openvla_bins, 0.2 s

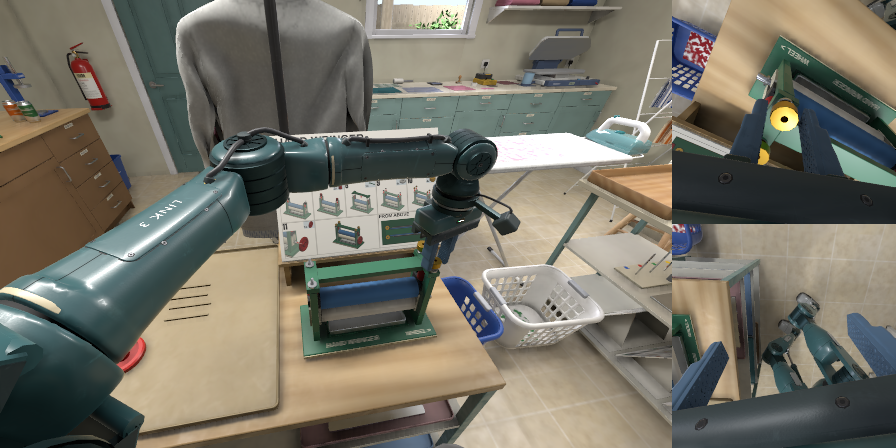R 391 120 201, 0 80 59, 42 54 -73, 110. L 190 68 510, 0 81 59, -89 27 -37, 30. Base. Head 21 36. Camera 571, 0 -80 -59

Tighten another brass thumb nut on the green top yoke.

128 128 128 128 128 128 255 128 128 128 128 58 77 70 128 128 128 128 128
